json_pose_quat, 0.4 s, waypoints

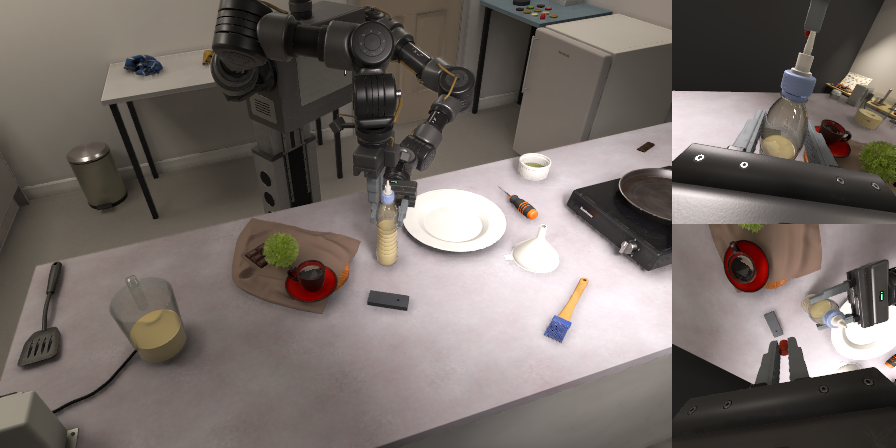R 592 -320 259, 0 0 -100, -37 93 0, 12. L 563 -247 137, 50 -86 -9, -87 -50 0, 52. Base. Camera 1097 -904 796, -57 53 -62, 71 70 -6
{"right": {"position": [0.592, -0.320, 0.259], "rotation": [0.001, -0.186, 0.982, 0.002], "gripper": 0.012}, "left": {"position": [0.563, -0.247, 0.137], "rotation": [0.340, 0.639, -0.368, 0.583], "gripper": 0.052}, "base": [0.000, 0.000, 0.000]}

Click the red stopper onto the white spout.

{"right": {"position": [0.563, -0.252, 0.293], "rotation": [-0.001, -0.187, 0.982, 0.002], "gripper": 0.000}, "left": {"gripper": 0.050}}
